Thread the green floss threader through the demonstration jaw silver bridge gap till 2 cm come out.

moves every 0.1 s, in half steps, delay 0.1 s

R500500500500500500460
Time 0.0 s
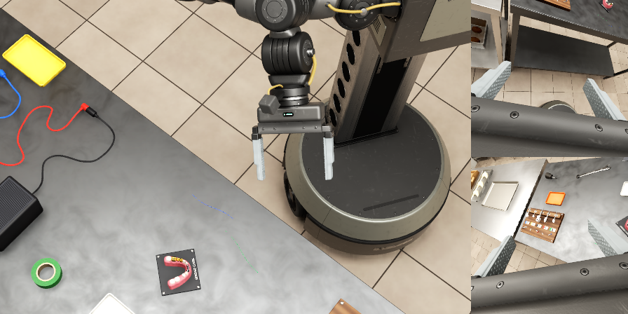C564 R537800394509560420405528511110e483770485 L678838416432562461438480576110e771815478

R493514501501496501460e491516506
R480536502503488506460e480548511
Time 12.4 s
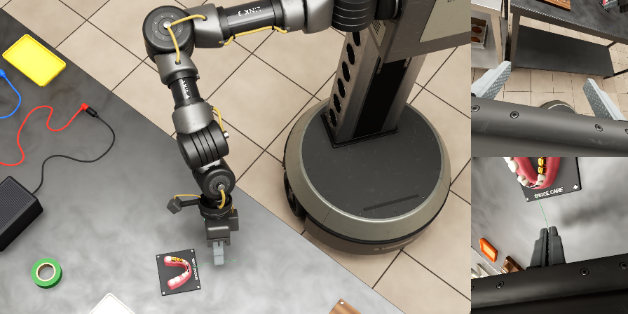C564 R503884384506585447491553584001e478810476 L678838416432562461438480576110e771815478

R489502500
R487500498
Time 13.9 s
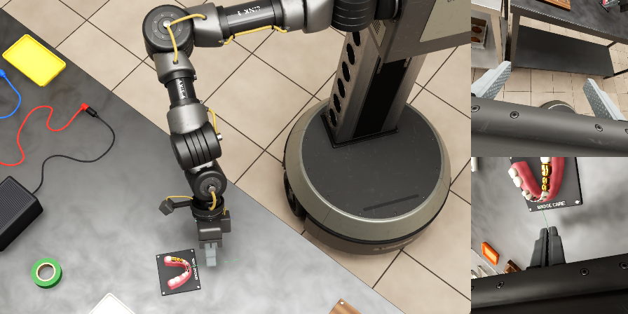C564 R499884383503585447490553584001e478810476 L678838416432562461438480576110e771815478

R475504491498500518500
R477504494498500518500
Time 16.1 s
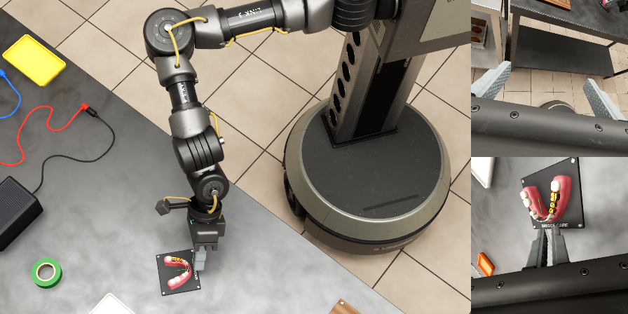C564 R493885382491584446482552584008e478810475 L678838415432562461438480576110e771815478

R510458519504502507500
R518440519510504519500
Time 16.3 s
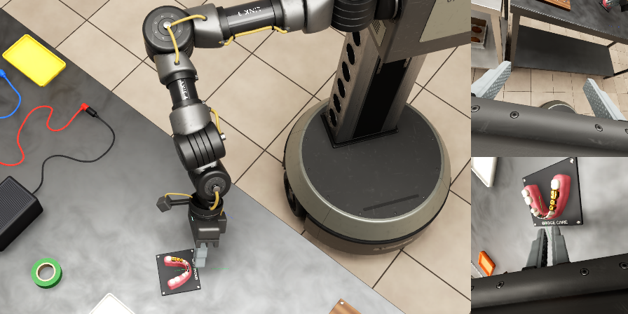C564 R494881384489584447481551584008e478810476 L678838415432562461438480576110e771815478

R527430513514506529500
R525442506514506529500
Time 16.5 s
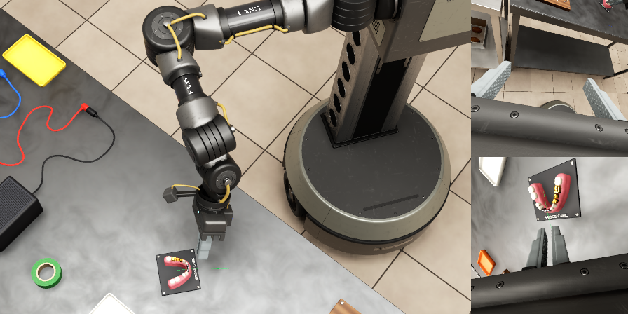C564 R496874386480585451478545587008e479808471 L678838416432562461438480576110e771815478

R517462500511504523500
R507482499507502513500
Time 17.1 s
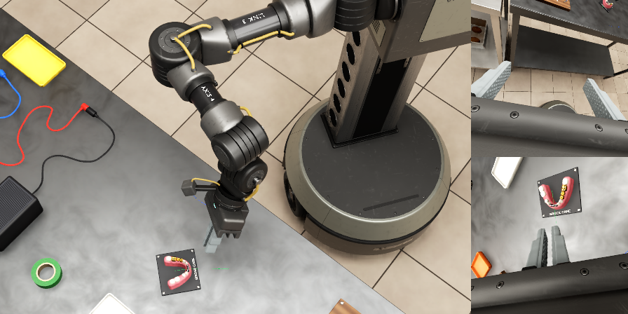C564 R498869386470585456476538589008e482806463 L678838416432562461438480576110e771815478

hold
hold
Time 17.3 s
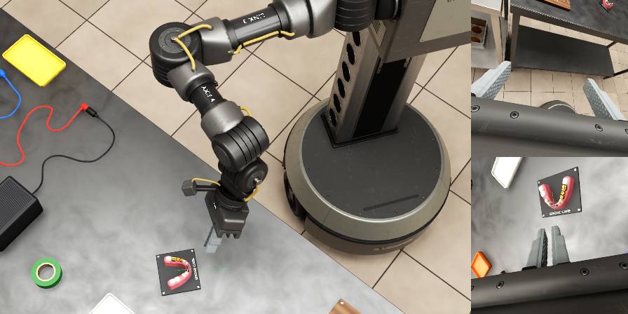C564 R498869386470585456476538589008e482806462 L678838415432562461438480576110e771815478

R503500500
hold
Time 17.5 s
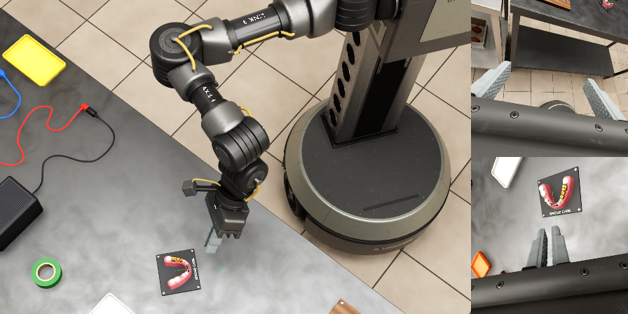C564 R498869386470585456476538589008e482806462 L678838416432562461438480576110e771815478

hold
hold
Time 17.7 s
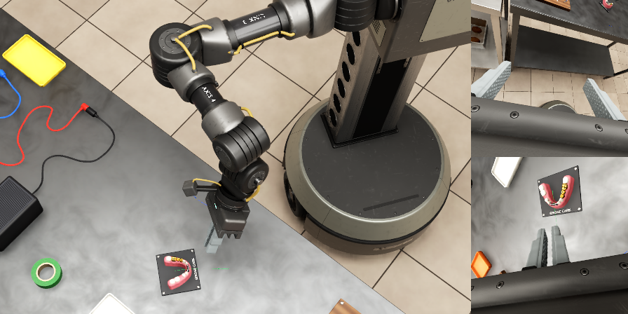C564 R499869386470585456476538589008e482806462 L678838415432562461438480576110e771815478

R500500500500500500525
hold
hold
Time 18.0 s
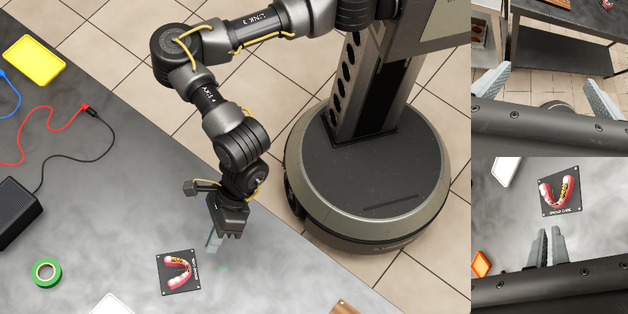C564 R499869386470585456476538589015e482806462 L678838416432562461438480576110e771815478

hold
hold
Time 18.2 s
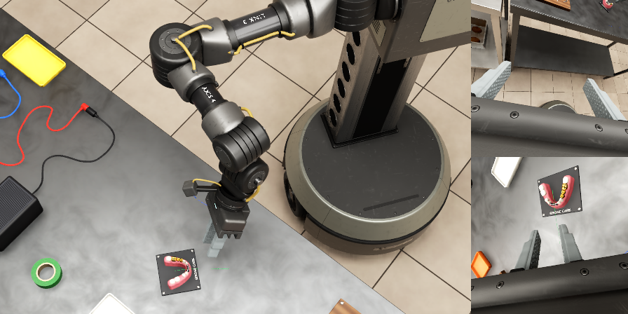C564 R499869386470585456476538589033e482806462 L678838416432562461438480576110e771815478

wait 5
R499498501
hold
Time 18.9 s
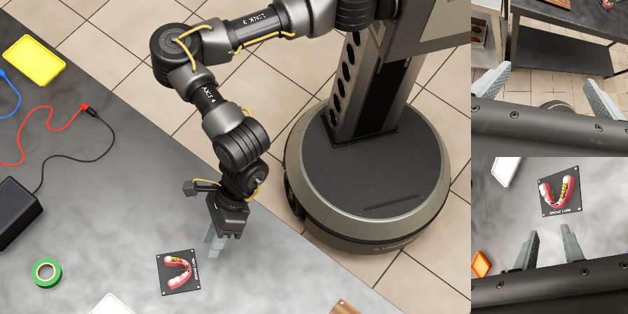C564 R499869386470585456476538589033e482806462 L678838415432562461438480576110e771815478

hold
hold
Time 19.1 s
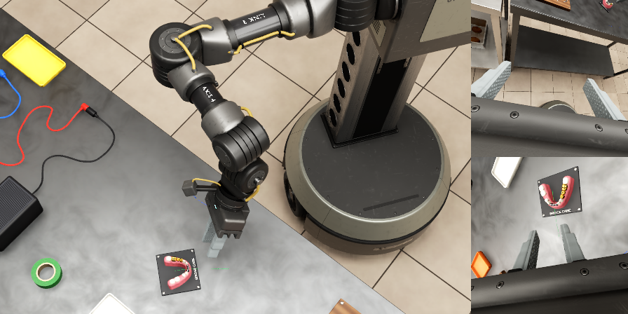C564 R498869386470585456476538589033e482806462 L678838416432562461438480576110e771815478

hold
hold
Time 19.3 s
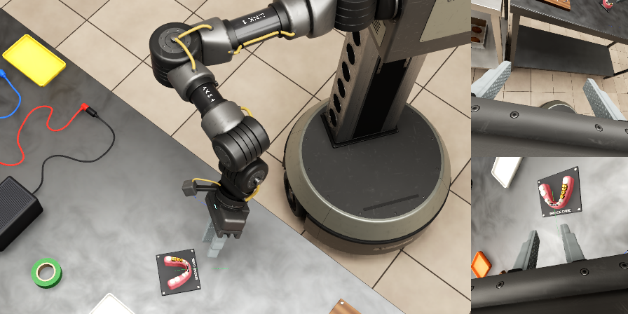C564 R498869386470585456476538589033e482806462 L678838416432562461438480576110e771815478

hold
hold
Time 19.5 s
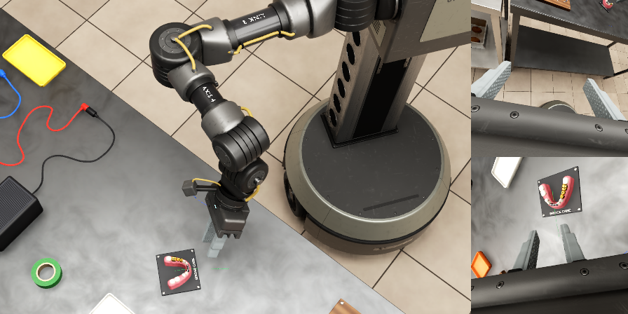C564 R498869386470585456476538589033e482806462 L678838416432562461438480576110e771815478

hold
hold
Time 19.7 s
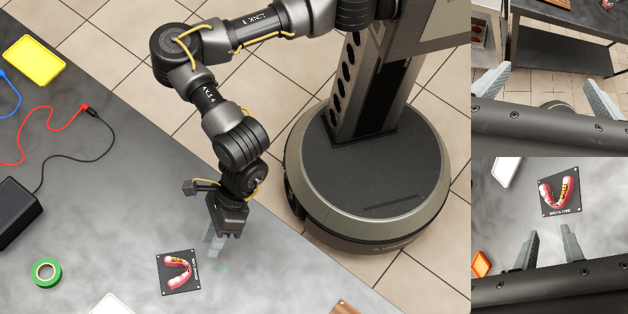C564 R498869386470585456476538589033e482806462 L678838416432562461438480576110e771815478

done
